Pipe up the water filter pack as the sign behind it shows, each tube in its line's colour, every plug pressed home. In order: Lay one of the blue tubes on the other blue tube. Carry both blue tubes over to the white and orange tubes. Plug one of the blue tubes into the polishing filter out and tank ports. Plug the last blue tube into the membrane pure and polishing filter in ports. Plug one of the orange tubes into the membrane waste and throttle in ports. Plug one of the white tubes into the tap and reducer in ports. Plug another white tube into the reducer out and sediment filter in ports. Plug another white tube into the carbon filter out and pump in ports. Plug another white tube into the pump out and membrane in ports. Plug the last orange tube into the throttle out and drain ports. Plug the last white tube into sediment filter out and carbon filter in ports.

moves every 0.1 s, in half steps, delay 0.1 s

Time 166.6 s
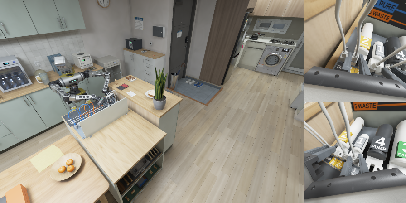C537 R356772592581557489486500401020e244725574 L373772611569558455445500416020e335714704

R462474505494492515500e490456475 L465474518518512502500
R463484501492490523500 L470484513526520504500
R459492492491488527500 L473492508530524505500
R452494484491486527500 L473496508530524505500
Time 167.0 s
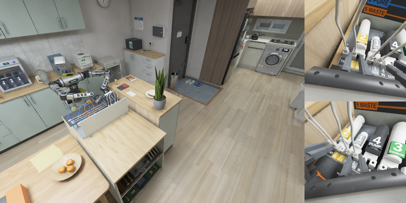C537 R347767593574567490492494400020e241716569 L366767615562565457436511424020e335708707

R446496475491486527500 L472496504530522503500
R440496469490486526504 L470496503532522504500
R431498461490486526500 L471496501532524506500e498468483
R425498453491488529500 L471496499530524505500
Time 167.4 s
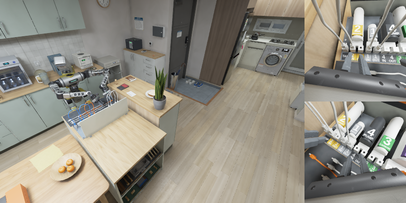C537 R335766587560579492505487401024e235710562 L360765616553576463424525440020e334702704

R420498448491488529500 L471498499530524503500
R417500445491488527500 L471500499530522503504
R414500440490488526500 L470500497530522505500
R411500435490486526500 L470500497530524505500
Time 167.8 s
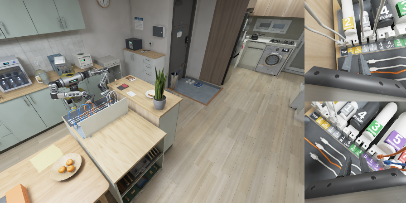C537 R317766576544589491517482403024e225705555 L354765616546585473414534461024e334698699

R409502435491486527500e447480473 L469500499530524503500
R409504433491488529500e448480477 L469502499530522503500
R411502433489488528500e447486479 L470502497530522505500
R411504435490488526500e447490481 L469504499530522505500
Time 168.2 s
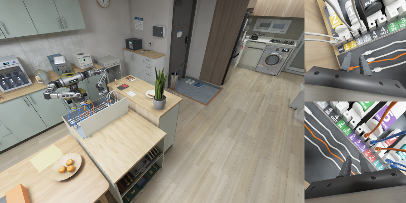C537 R297766562526596488531480407024e213701549 L347765615539591485408537485024e332695691

R410504437491488527500e450486486 L467504498530524503500
R412506440491488529500 L469506501530524503500
R417506443490488526500 L471506501530522505500
R420508448490488526500 L471508501530522505500
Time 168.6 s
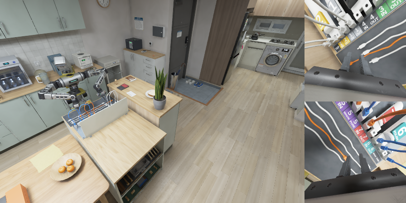C537 R278767548508598483543481412024e202699547 L340766615535594500407535510024e330694683

R425510453489488528500 L470510503530524503500
R432512459489486528500 L472512506530524503500
R438512467491486527500 L476514506530522505500
R445514474491488527500 L475514508530522505500
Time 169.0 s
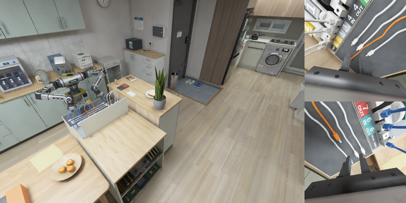C537 R262769539490597476555485418024e197699546 L334768616534593515410527533024e327694674

R454514485490488526500 L477514509530522503500
R464516495490488526500 L479516511530524503500
R472516504490488526500 L480518514530524505500
R479518511490488526500 L482518516530522505500
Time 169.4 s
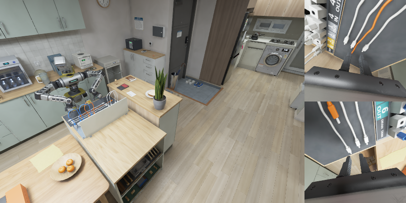C537 R252772536474591468565491425024e199700546 L329772618535589530417515554024e324696666

R482518514490486526500 L482518514528522503500
R484518515492488525500 L484516515526522502500
R489512510496494517500 L489510510518514502500
R497504503499498506500
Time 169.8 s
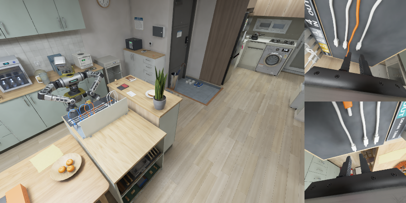C537 R249776539461583459573500431024e206701547 L326775621539582541427501568024e322699661

hold
hold
R507524498500500500496 L500526500498500500496
R510546494 L500550500
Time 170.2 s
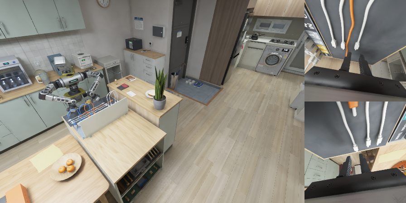C537 R249776539461582459573500431024e207702548 L325776622539582542427500568023e321700661

R507538496 L500540500
hold
R500500502499498498500
Re500494500
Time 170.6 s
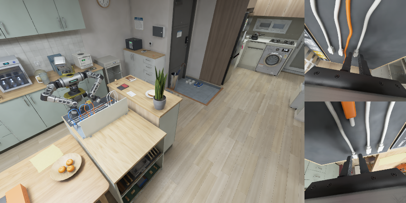C537 R250783539461582458573500431020e209704548 L325782622539582542427500568020e321703660

R500500500500500500500
hold
hold
hold
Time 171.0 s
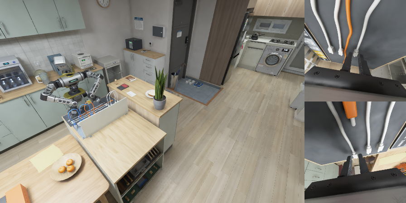C537 R250783539461582458573500432020e209704548 L325782622539582542427500568020e321703660

R500510500 L500512500
R500522500 L500522500
R500520500 L500518500
R500510500 L500508500
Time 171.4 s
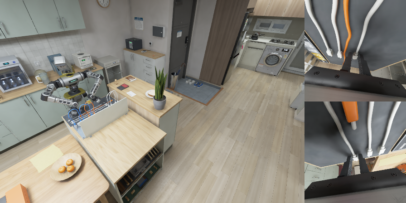C537 R250786539461582458573500432020e210706548 L325785622539582542427500568020e321705659

L500504500
hold
R500504500500500500479 L500502500500500500479
hold
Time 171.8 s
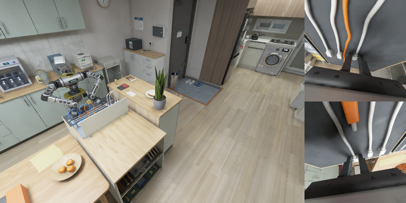C537 R250786539461582458573500432013e210706548 L325785622539582542427500568013e321705659

R500504498
hold
R500500498500500498500 L500498500498498501500
R501484496502504490500 L500482498490492500500
R499464496506510483500 L501464496482486498500
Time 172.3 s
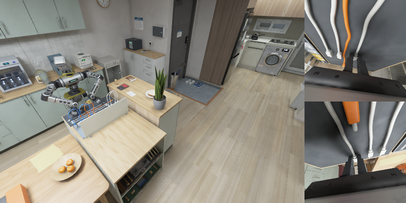C537 R250785539462582458573499432012e208705548 L325785622539583541426501567012e322704660

R499454498510512478500 L499454496476482498500
R499456498509512473500 L499458496471480499500
R500462498509514473500 L501464496469478499500
R501466496509514473500 L503466497470476497500
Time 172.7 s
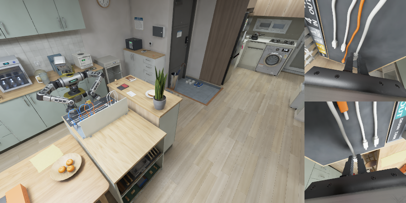C537 R250776538474590466566491425012e196700545 L325776621535589529418514555012e326697669

R505470495509514473500 L503470495470478497500
R505474495510514474500 L504476493472478497500
R507480496510514474500 L506482491472478497500
R509484496509514473500 L506486491469478499500
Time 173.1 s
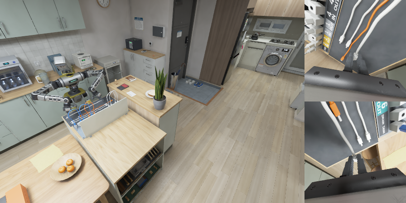C537 R251770537490596475555484418012e185700545 L326770619533593514410526536012e329694677

R511488498509514473500 L508486492469478499500
R515488499509514473500 L508486492470478497500
R517488498509514473500 L509488490470478497500
R519488498509512473500 L509488488472478497500
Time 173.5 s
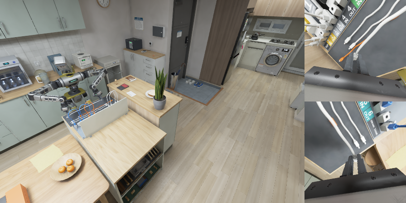C537 R254767537507598481542480411012e178701545 L327767617533594498407533514012e331694685

R520490501509512473500 L511488488471478499500
R522490501510514474500 L512490486469478499500
R524488504510514474500 L512490486470478497500
R528490505509514473500 L512490486470478497500
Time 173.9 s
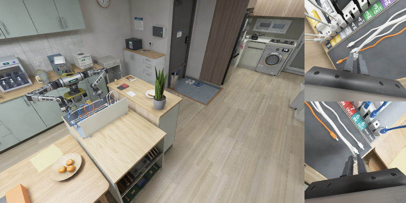C537 R258764537525596486528479406012e172703546 L330765614536592483407535490012e332695690

R530492505509514471500 L512490486470478497500
R531490508509512471500 L512492484469478499500
R533490508509512473500 L512492484469478499500
R535492508509514473500 L512494484470478497500
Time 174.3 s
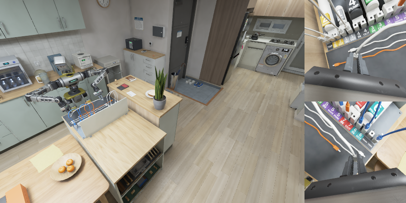C537 R265762538543589489515481403012e169706546 L332762611541586469411531467012e333697694

R536494511509514473500 L514494485470478497500
R538494513509514473500 L514494483470478497500
R542494514509514471500 L512494482469478499500
R545496517509514471500 L512496482469478499500
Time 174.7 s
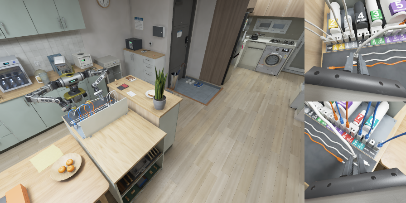C537 R273761541559580488500485401012e169708546 L335761608549576458419523447012e334701696

R546496521509514473500 L512496484470478497500e500514498
R550496524509512473500e522512495 L512496484470478497500
R553498527510512474500 L511496482470478497500
R558496533510512474500 L511498480472478497500
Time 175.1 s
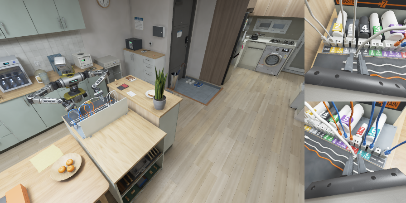C537 R284760545573567487488493401012e174711545 L338760604558565451429510430012e334705694

R566502541507510479500 L513502479478484499500
R575500547503508486500 L513500479486490499500
R581502555502504492500e588524501 L511502480
R582504561e596512505 L509506480498498500500
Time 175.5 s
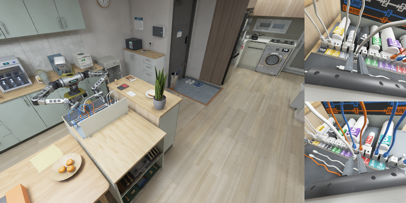C537 R299760554580557485481500402012e189718544 L340760599564557449437500422012e334709690

R581508563 L507508479
R584508560 L509508480
R587510556 L514510475
R586516545e590512534 L520518470e498504475
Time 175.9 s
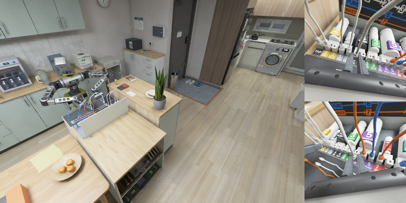C537 R317762567581557485481500402012e210722549 L343762595564557449438500422012e333711687

R576526508 L535524459e495506470
R562528472 L546528454
R536522470500500500500 L532522469
L511506488
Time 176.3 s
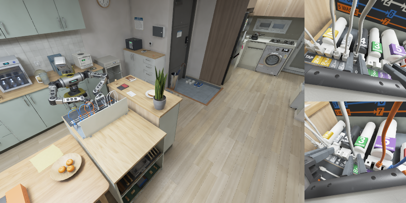C537 R333767568581557485481500402012e221723554 L350767586564557449438500422012e332713680

hold
hold
hold
hold
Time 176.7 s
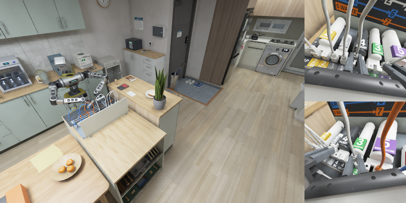C537 R333767567581557485481500402012e221723554 L351767585564557448437500422012e332713680

hold
hold
R500508498 L500508502
R500516498 L500514502502500500500
